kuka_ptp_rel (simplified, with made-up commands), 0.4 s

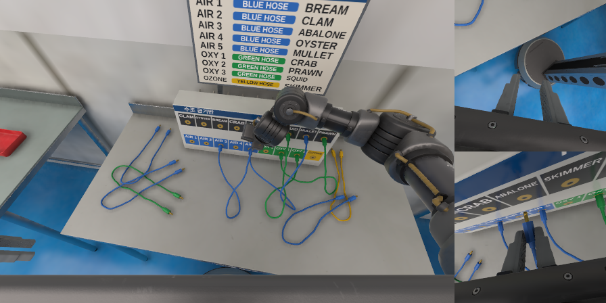R joints 65 20 -78 95 -73 -49 162, 594 -94 202, 50 11 -86, -16 -96 -21, 15. L joints 16 108 -70 119 -22 25 57, 222 491 236, 9 -54 -84, -75 -59 30, 30. Torso joints 924. Base. Head 0 54. Camera 123 0 789, 58 0 -81, 0 -100 0

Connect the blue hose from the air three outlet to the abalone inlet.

R: PTP_REL {A1 -0.54, A2 0.25, A3 -0.18, A4 -2.84, A5 3.90, A6 0.61, A7 -4.75}
R: GRIP(0.3)
L: PTP_REL {A1 0.00, A2 0.03, A3 -0.05, A4 0.03, A5 0.05, A6 -0.01, A7 -0.02}
